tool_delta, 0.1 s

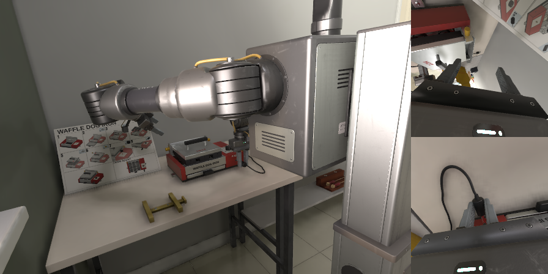R 132 412 956, 0 100 0, -90 0 -44, 22. L -245 228 1043, 47 62 63, -38 -50 78, 80. Base. Camera 452, -2 27 96, 100 9 0

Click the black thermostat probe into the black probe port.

R498500500501500500478 L500500500 B500500500
